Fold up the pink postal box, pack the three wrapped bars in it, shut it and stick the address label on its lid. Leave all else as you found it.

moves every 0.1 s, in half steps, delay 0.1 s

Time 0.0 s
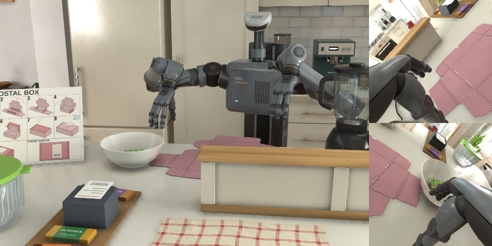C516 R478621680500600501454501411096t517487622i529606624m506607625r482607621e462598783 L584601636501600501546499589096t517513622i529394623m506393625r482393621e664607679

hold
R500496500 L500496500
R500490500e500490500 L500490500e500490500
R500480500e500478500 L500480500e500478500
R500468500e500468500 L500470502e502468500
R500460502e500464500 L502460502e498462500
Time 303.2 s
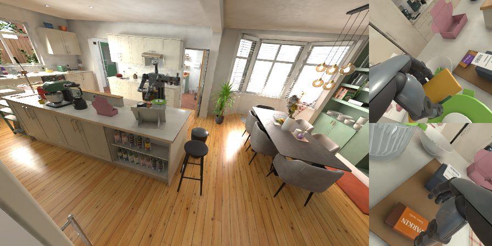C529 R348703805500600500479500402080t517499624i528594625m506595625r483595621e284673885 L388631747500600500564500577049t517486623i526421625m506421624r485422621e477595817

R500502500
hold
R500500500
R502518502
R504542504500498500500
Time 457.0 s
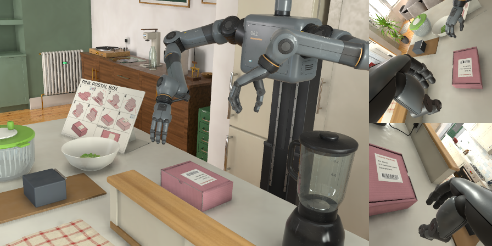C518 R483642637492599491483490402043t517517623i526576625m506577624r485577621e494564749 L554587561508600498596491475035t517479624i526427625m506427625r485427621e659549568

R466498528493534504500t500501500i500499500m500498500
R463498528494534506500t500504500i500498500m500498500
R465498527494536506500t501509498i500494499m500496499
R466496526493536504500t500499500i500500501m500499500
R465496527493536504500i500501500e523520517
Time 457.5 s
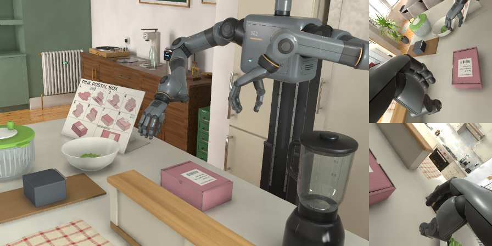C518 R473641645485598489452483414032t517524623i526572624m506574624r485576621e501572756 L554587561508600498596491475035t517479624i526427625m506427625r485427621e659549568

R465498527493536504500e521520513
R465498527493536504500e522524511
R465498527493536504500e520526507
R464496525494534506500e518524504
R464496525494534506500e519524501
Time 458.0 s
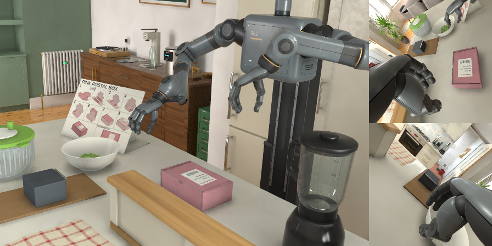C518 R463640652477597489427475437039t517519623i526575625m506575624r485576621e507578759 L554587561508600498596491475035t517479624i526427625m506427625r485427621e659549568

R465496527493536504500e517524497
R466498526493536504500e514524497
R465498527493536504500e512524493
R464498525493536504500e512524489
R465502524494534506500e510526485
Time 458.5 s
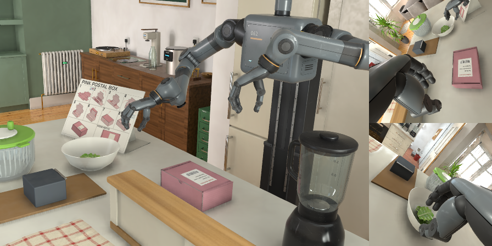C518 R452639659470595491411469467039t517519623i526575625m506575624r485576621e511584757 L554587561508600498596491475035t517479624i526427625m506427625r485427621e659549568

R461526520496530505500e509530479
R458552512497522502500e508534470
R463570503497512502500e507530467
R469572497
R483546498
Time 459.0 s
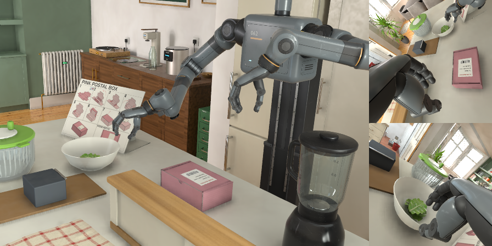C518 R442653662466594494407466484039t517519623i526575625m506575624r485576621e513592750 L554587561508600498596491475035t517479624i526427625m506427625r485427621e659549568

R497516499
hold
R503498501
R500498500
hold
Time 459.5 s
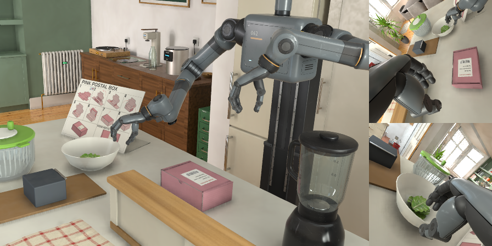C518 R442655662466594494407466484039t517519623i526575625m506575624r485576621e513593749 L554587561508600498596491475035t517479624i526427625m506427625r485427621e659549568

hold
R498500501
R498498501
hold
hold
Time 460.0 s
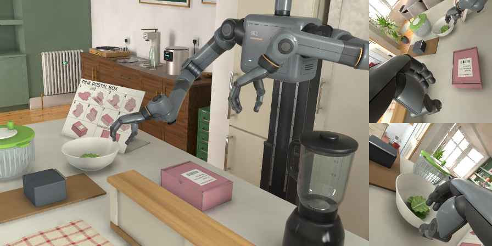C518 R441654662466594494407466484039t517519623i526575625m506575624r485576621e513593749 L554587561508600498596491475035t517479624i526427625m506427625r485427621e659549568

hold
R495516498t500505500i500495500m500495500r501494500
R490530499
R487536498r501494499
R486536496t500504500i500496500m500495500r501494499
R487536498t500503500i500496500m500495500r501494500
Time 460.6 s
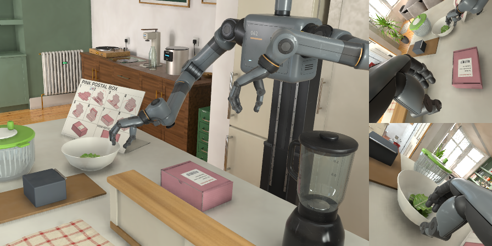C518 R439661661466594494407466484030t517523623i526570625m506570624r485569621e514595745 L554587561508600498596491475035t517479624i526427625m506427625r485427621e659549568

R490532499t500503500i500496500
R495518498t500504500i500496500m500495500r500496500
R497506499t500504500i500496500m500495500r500494500
R500500500t500504500i500496500m500495500
Rt500504500i500495500m500495500r500495500
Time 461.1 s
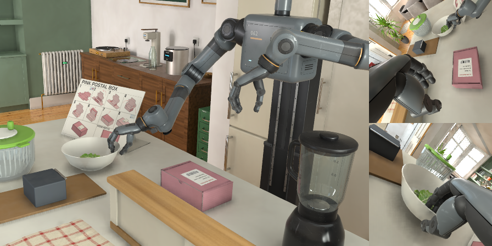C518 R437666661466594494407466484018t517528623i525564625m506562624r486562621e514597742 L554587561508600498596491475035t517479624i526427625m506427625r485427621e659549568

Rt500504500i500495500m500495500r500500499
Rt500504500i500495500m500495500r500500499
Rt500504500i500495500m500495500
Rt500504500i500495500m500495500
Rt500504500i500495500m500500499
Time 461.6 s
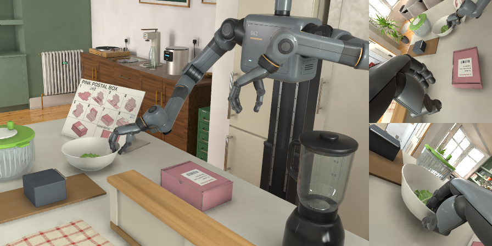C518 R437666661466594494407466484006t517534623i524557625m506556625r486561621e514597742 L554587561508600498596491475035t517479624i526427625m506427625r485427621e659549568

Rt500504500i500499500m500501500
Rt500503499i500497499m500497499
Rt501509497i499493497m500495499r500499500
Rt501515494i499489495m500493497r500498499
Rt502517493i499488495m500493497
Rr500498499
hold
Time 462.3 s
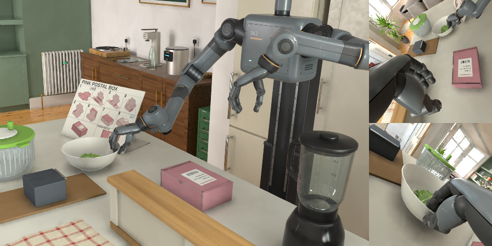C518 R437666661466594494408466484001t517537623i524555624m506555625r486560620e514597742 L554587561509600498596491475035t517479624i526427625m506427625r485427621e659549568

R504498500
R517498497t501516494
R533496493e502500508
R551496490
R565496484
R573496482
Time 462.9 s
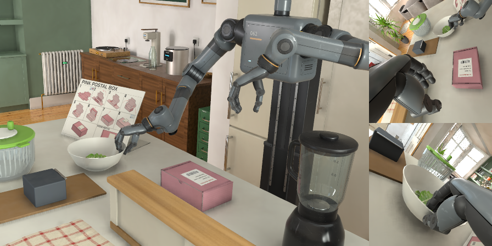C518 R447666659466594494407466484001t517537623i524555625m506554625r486559620e517598744 L553587561509600498596491475035t517479624i526427625m506427625r485427621e659549568

R574496484
R572498489
R570498493e519508510
R567498497e518504511
R565500502
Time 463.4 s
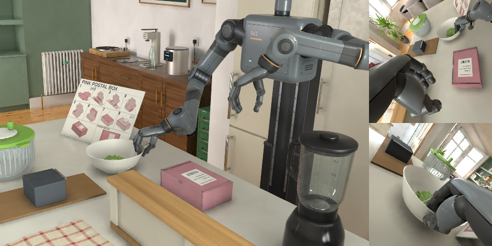C518 R466666656466594494408465484001t517537623i524555625m506554625r486559620e523601747 L554587561509600498596491475035t517479624i526427625m506427625r485427621e659549568

R566500504
R566498507
R565498510
R564498512
R564498512e521502513
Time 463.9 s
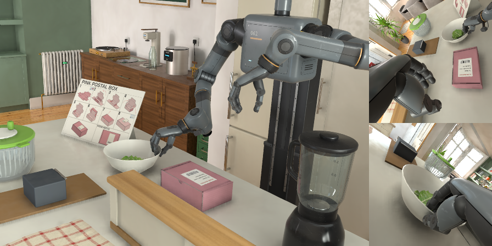C518 R484666658466594494408465484001t517537623i524555624m506554625r486560620e531603751 L554587561509600498596491475035t517479624i526427625m506427625r485427621e659549568

R565500510e520502512
R563500510e523504512
R560500510502500499500
R538500506
R513502502
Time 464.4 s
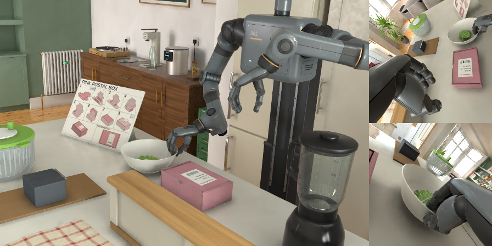C518 R499666661466594494408466484001t517537623i524555624m506554625r486560620e536604754 L554587561508600498596491475035t517479624i526427625m506427625r485427621e659549568

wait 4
Rt501508497i500495498m500497498r500499500
Rt500499500i500499500m500499500r500499500
Ri500501500m500501500r500501500
Rt500499500i500502500m500502500r500502500
Rt500499500i500503500m500503500r500503500
Rt500498500i500503500m500503500r500504500
Rt500491500i501510500m500511500r499509500
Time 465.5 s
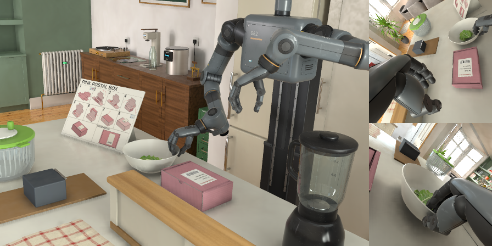C518 R499666661466594494407466484007t517534623i524558625m506557625r486563620e536604754 L554587561508600498596491475035t517479624i526427625m506427625r485427621e659549568

Rt500486500i501514500m500514500r499511501
Rt500482500i502518500m500514499r498518501
Rt500481500i502518500m500516500r498517501
Rt500485500i501514500m500516500r499514500
Rt500492500i501509500
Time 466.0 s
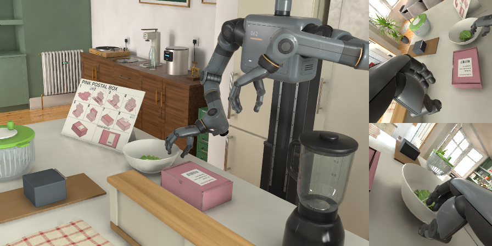C518 R499666661466594494407466484052t517512623i527581625m506579625r484584621e536604754 L554587561508600498596491475035t517479624i526427625m506427625r485427621e659549568

Rm500506500r500502499
Rr500499500
Rr500498500
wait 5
R504490503
R511472503
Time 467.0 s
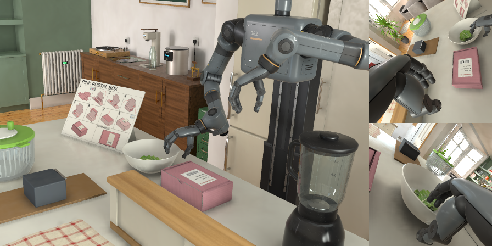C518 R499665661466594494407466484059t517509623i527585625m506585625r484585621e536604754 L554587561508600498596491475035t517479624i526427625m506427625r485427621e659549568

R514458501
R514454501
R504446495e494494506
R487436485e485498494
R470430471e481502483
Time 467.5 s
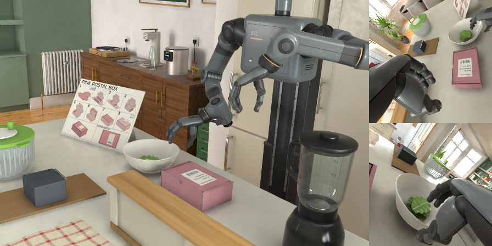C518 R500651660466594494407466484060t517509623i527585625m506585625r484585621e536603755 L554587561508600498596491475035t517479624i526427625m506427625r485427621e659549568

R462430464e475506472
R456428463
R456428463
R456428463
R456428463e465504453
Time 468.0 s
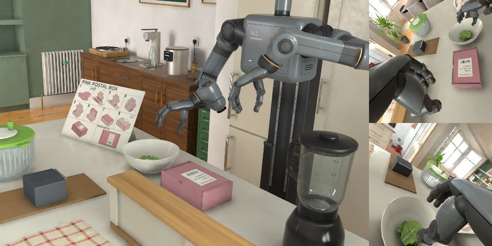C518 R489632649467594494407466484059t517509623i527585625m506585625r484585621e529605746 L554587561508600498596491475035t517479624i526427625m506427625r485427621e659549568

R466444471e469500465
R483476486
R496496497
hold
hold
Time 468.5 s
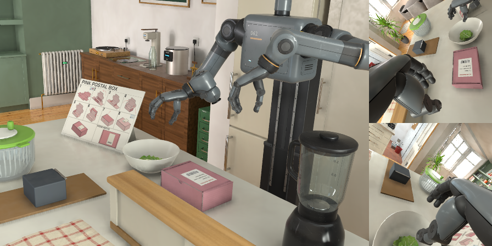C518 R484625645467594494407466483059t517509623i527585625m506585625r484585621e525605741 L554587561508600498596491475035t517479624i526427625m506427625r485427621e659549568

hold
hold
R500502500
hold
hold
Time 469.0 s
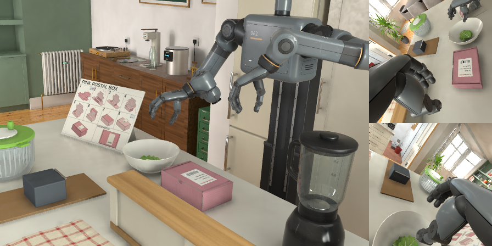C518 R484625645466594494407466484059t517509623i527585625m506585625r484585621e525605741 L554587561508600498596491475035t517479624i526427625m506427625r485427621e659549568

hold
hold
hold
hold
hold
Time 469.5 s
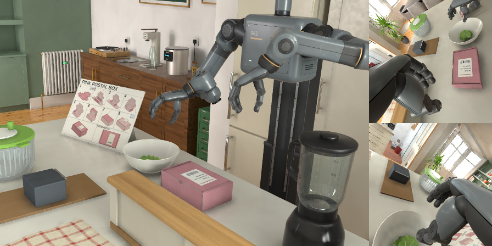C518 R484625645466594494407466484059t517509623i527585625m506585625r484585621e525605741 L554587561508600498596491475035t517479624i526427625m506427625r485427621e659549568

hold
hold
hold
hold
hold
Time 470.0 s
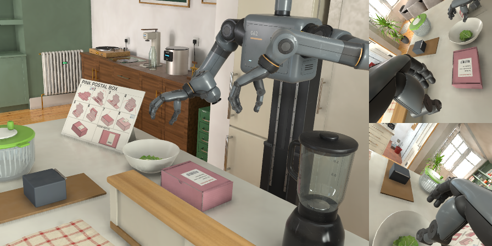C518 R484625645466594494407466484059t517509623i527585625m506585625r484585621e525605741 L554587561508600498596491475035t517479624i526427625m506427625r485427621e659549568

done
